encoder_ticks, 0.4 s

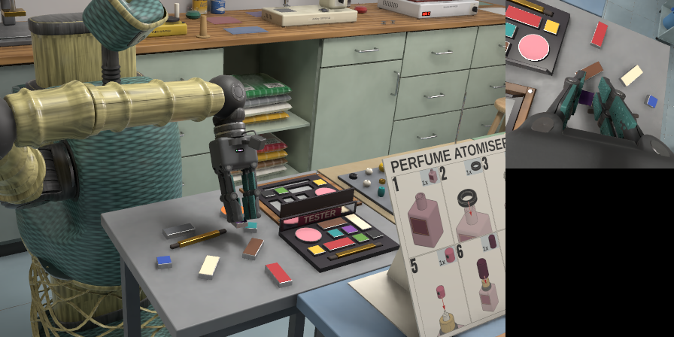R joints 125 20 92 125 97 95 108, 512 88 64, 50 -8 -86, -8 -100 5, 25. Torso joints 267. Camera 1392 -482 641, -76 50 -42, 54 84 5
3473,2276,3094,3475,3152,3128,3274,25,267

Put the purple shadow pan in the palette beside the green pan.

3496,2139,3109,3416,3175,3136,3347,24,267
